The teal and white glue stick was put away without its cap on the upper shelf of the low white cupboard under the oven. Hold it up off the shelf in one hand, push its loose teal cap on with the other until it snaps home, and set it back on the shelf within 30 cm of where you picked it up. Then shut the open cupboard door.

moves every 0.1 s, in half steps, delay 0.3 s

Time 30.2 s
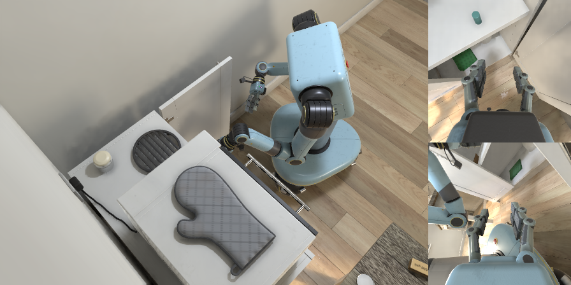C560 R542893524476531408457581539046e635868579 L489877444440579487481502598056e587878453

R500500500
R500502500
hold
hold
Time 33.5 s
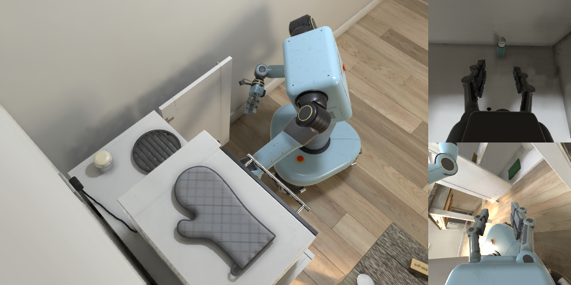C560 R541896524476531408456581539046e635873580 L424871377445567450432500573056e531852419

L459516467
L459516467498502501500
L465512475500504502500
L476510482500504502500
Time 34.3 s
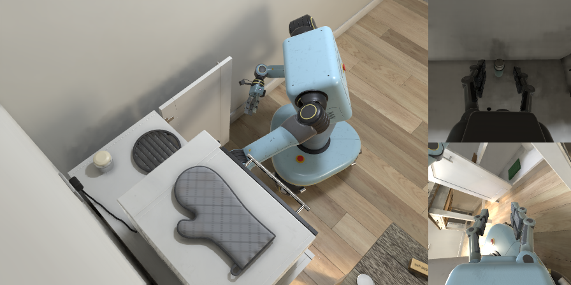C560 R541896524476531408456581539046e635873580 L411878366443566451435500576056e519834419

hold
L502498500500500500460
L502498500500500500460
L500500500500500500460
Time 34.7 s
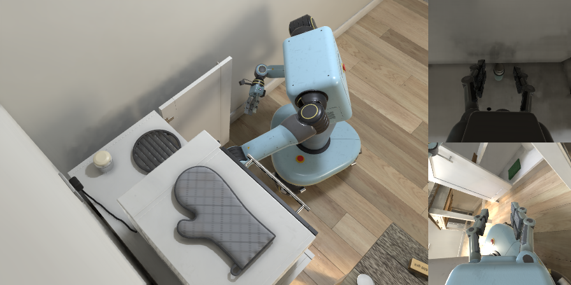C560 R542896524476531408456581539046e635873580 L409879365443565451435500576056e517830419

hold
hold
hold
L500498500500500500460
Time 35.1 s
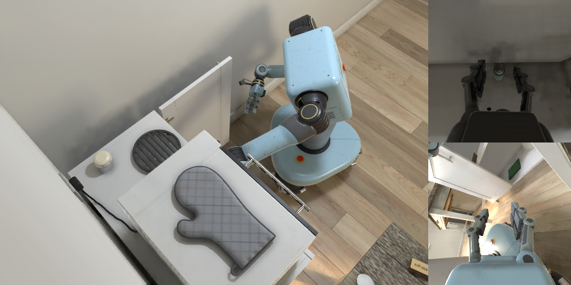C560 R541896524476531408456581539046e634873580 L409879365443565451435500576056e517830419

L500498500500500500460
L502498500500500500471
hold
hold
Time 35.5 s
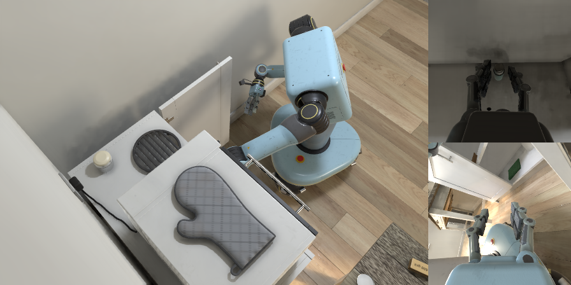C560 R541896524476531408456581539046e634873580 L409879365443565451435500576029e516829419

hold
L504496501
L509492506
L516482512
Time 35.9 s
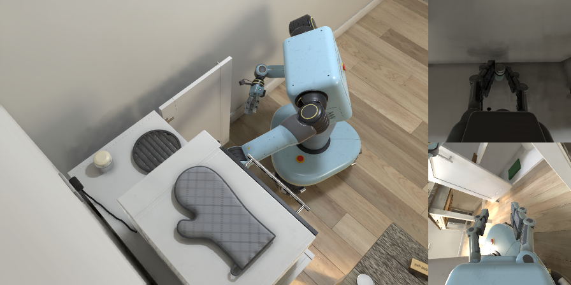C560 R541896524476531408456581539046e635873580 L410879365443565451435500576020e517830419

L519472521502500500500
L525470539508500502500
L532476561516502504500
L537484583523504506500
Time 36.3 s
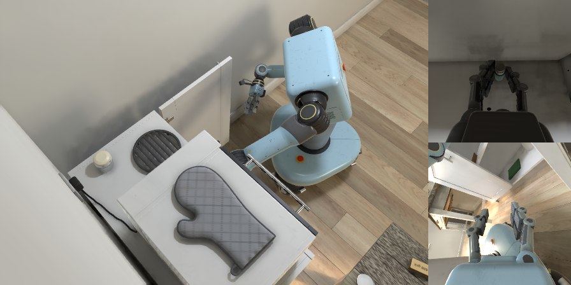C560 R541896524476531408456581539046e634873580 L412876367443565451435500576020e520836419

L540492596527504507500
L543498601532504506500
L545502602534506504500
L549502601534506502500
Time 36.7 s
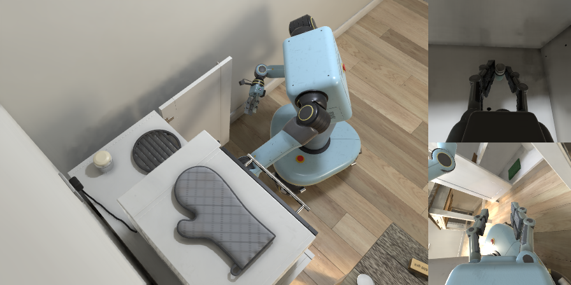C560 R541896524476531408456581538046e634873580 L419871382439569460436488576020e529849418

L552504599535506500500
L554504598535506500500
L559504597535506500500
L563504596535506498500
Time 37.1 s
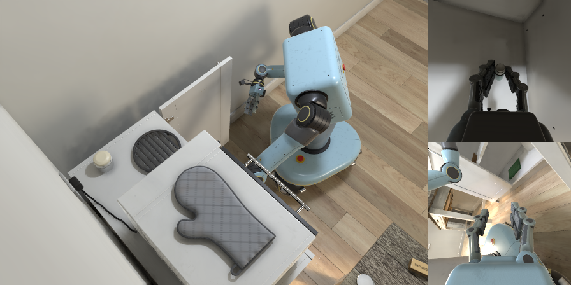C560 R541896524476531408456581538046e634873580 L429871404436574479439467573020e538859420

L566504592534506494500
L569506589533506492500
L571508588533506492500
L574512584533506492500
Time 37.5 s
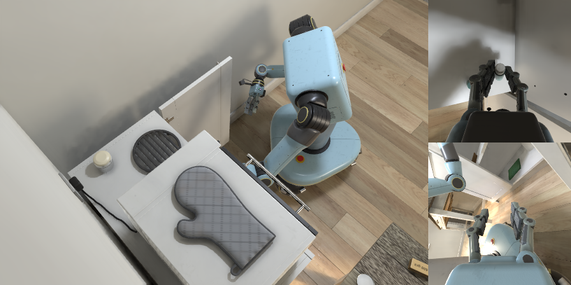C560 R541896524476531408456581538046e634873580 L443872425435576501442450564020e547867421

L576516583531508489500
L577518581530508487500
L577522579530508487500
L580526575530508487500
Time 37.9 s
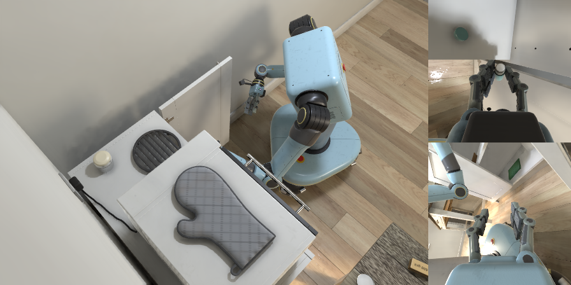C560 R541896524476531408456581538046e634873580 L458874443440577521441440554020e557872423

L581528573530508485500
L581530573531508483500
L581534571531508483500
L582534570531508483500
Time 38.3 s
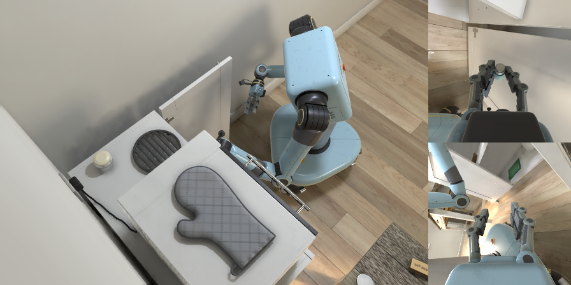C560 R541896524476531408456581539046e634873580 L476879460449576540438435543020e569878427

L584534570531508483500
L584534568531506483500
L585536566531504483500
L585534564531504481500
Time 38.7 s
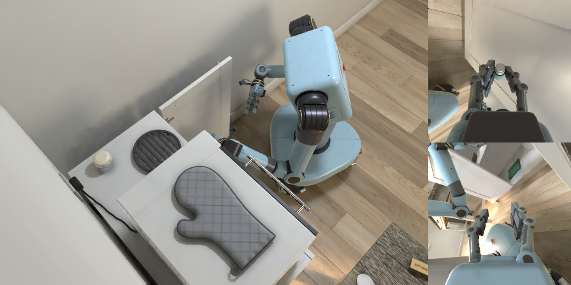C560 R541896524476531408456581539046e634873580 L493886476460570559432434532020e584882432

L586532562531504481500
L586532560531504481500
L587532558531502481500
L582530553529502482500
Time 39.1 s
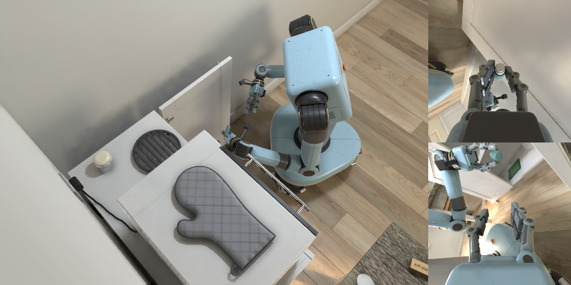C560 R542896524476531408456581539046e634873580 L512894490471559575424438519020e602883442

L573526547527502484500
L555518534519502488500
L537512524512500493500
L519506513507500496500
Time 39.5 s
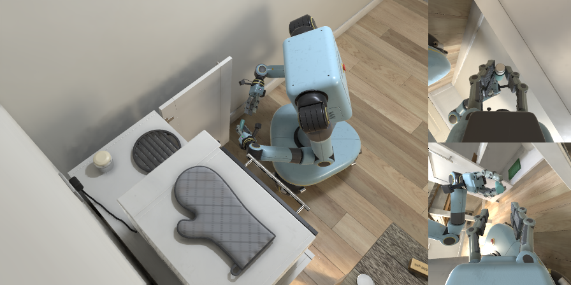C560 R542896524476531408456581539046e634873580 L530900502478544587417445507020e620879452

L507502504
hold
hold
hold
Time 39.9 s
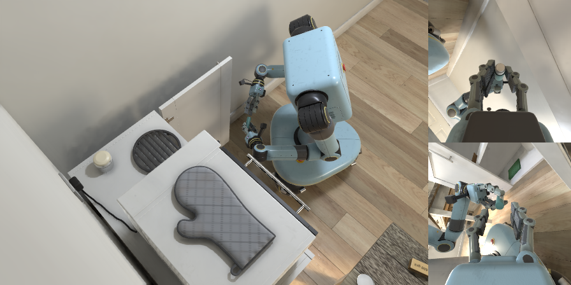C560 R542896524476531408456581539046e634873580 L537902507480538591414449503020e627875457

R497504487
R492506475
R489508470
R491508471
R492506473
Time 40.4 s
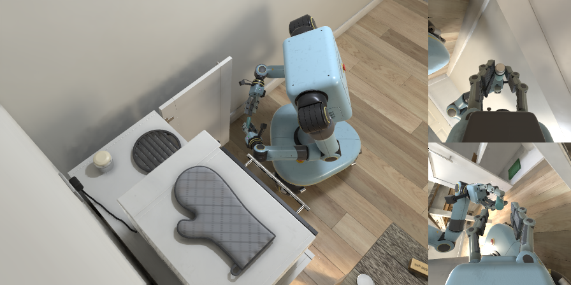C560 R541897523476531408456581538046e634873578 L537902507480538591414449503020e627875457

R495506480
R499504489
hold
hold
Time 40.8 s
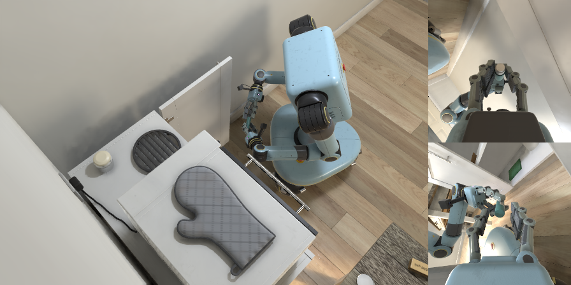C560 R539898516476531408456581538046e632874566 L537902507480538591414449503020e627875457

R500498500500500500460
R500498500500500500460
R500500500500500500460
R500500500500500500464
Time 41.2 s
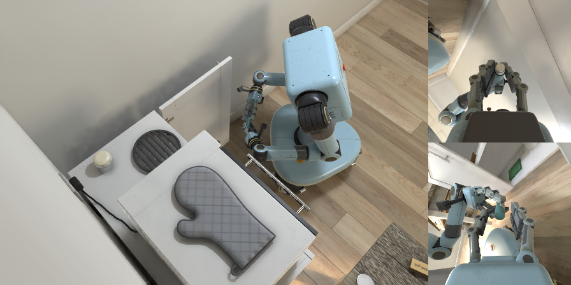C560 R539899515476531408456581538046e632875564 L537902507480538591414449503020e627875457

hold
hold
hold
hold
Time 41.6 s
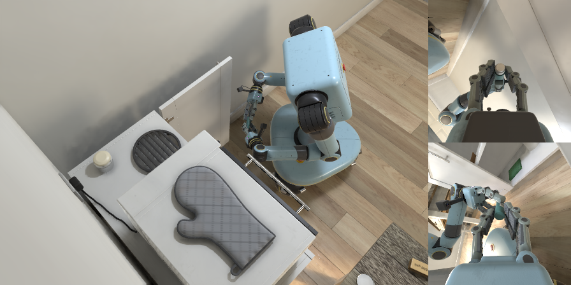C560 R539899515476531408456581539020e632875564 L537902507480538591414449503020e627875457

L500500500500500500527
hold
hold
hold
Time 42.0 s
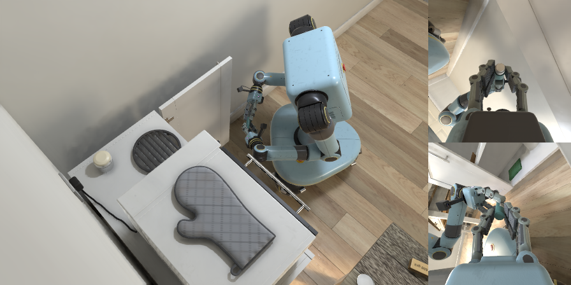C560 R539899515476531408456581539020e632875563 L537902507480538591414449503021e627875457

hold
hold
L499498494
L501494480
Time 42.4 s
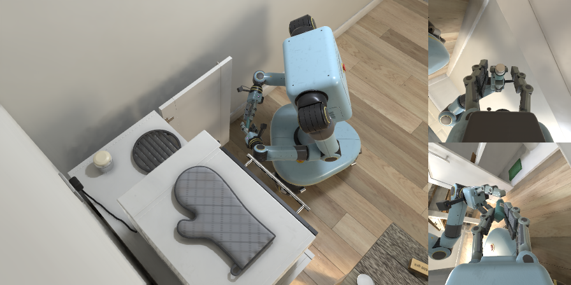C560 R539899515476531408456581538020e632875563 L537902507480538591414449503048e627875457

L501492461
L500488442497502503500
L488486431485506509500
L470486429473512518500
L453486433463516524500
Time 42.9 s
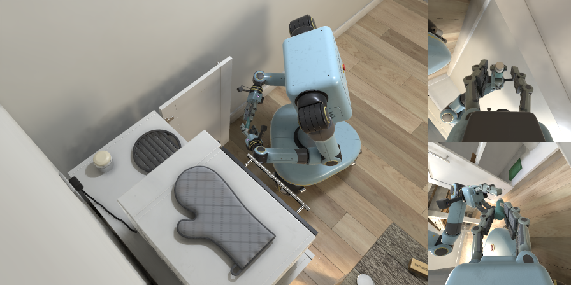C560 R539899515476531408456581538020e632875564 L537901502480538591414449503048e627876449

L445486437458516527500
L439484438458516527500
L433482436458514527500
L429480435456512526500
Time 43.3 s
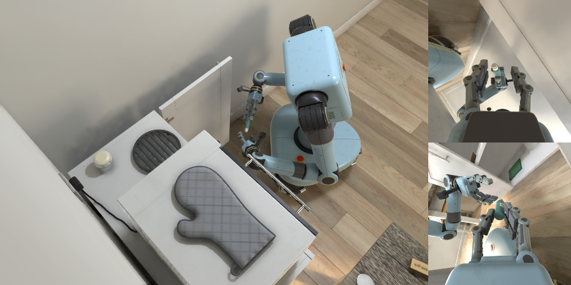C560 R539899515476531408456581538020e632875564 L531899487483552584421441520048e619876427

L427476435456510526500
L424474434459510525500
L424470434459510523500
L424470432460508521500
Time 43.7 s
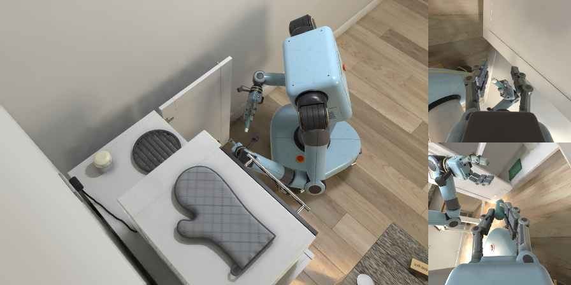C560 R539899515476531408456581539020e632875563 L517895473479572566437438547048e603877417

L424468432460508521500
L424468432462510522500
L424468432460510519500
L424468432460510519500
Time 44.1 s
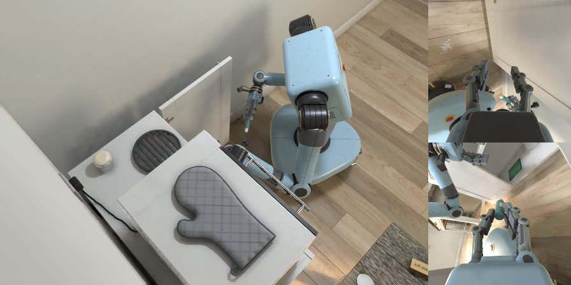C560 R539899515476531408456581539020e632875563 L501889458470584545452446569048e586876413

L424468432460510521500
L424470432458508521500
L424472432456508518500
L427478435459508517500
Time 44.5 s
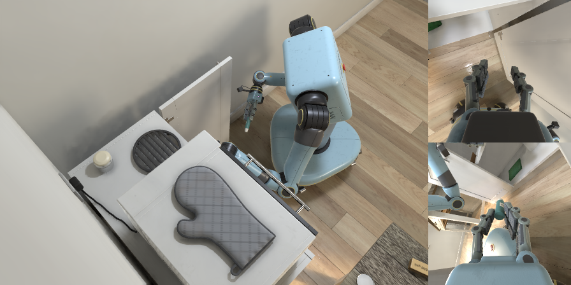C560 R539899515476531408456581539020e632875563 L484882443460589523465462586048e572874413

L433486444466506514500
L446494458472506512500
L462500472480504507500
L477504484486502505500
